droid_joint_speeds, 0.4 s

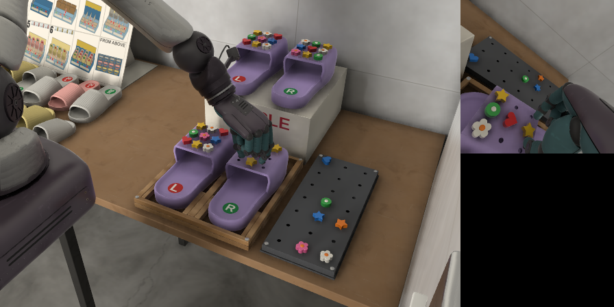R joints -28 60 -50 110 8 21 82, 460 -202 92, 0 -3 -100, -3 -100 3, 17, tips 15 24 124, 15 70 126, 7 44 74, -10 40 66, -22 39 59. Torso joints 748. Base. Camera -233 -516 656, 71 37 -59, 46 -89 0

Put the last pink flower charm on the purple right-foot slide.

[0.45, -0.16, 0.18, 0.30, -0.26, -0.79, -0.49, 0.82, 0.000, 0.000, 0.000, 0.000, 0.000, 0.000, 0.000, 0.000, 0.000, 0.000, 0.000, 0.000, 0.000, 0.000, 0.000, 0.000, 0.000, 0.000, 0.000]
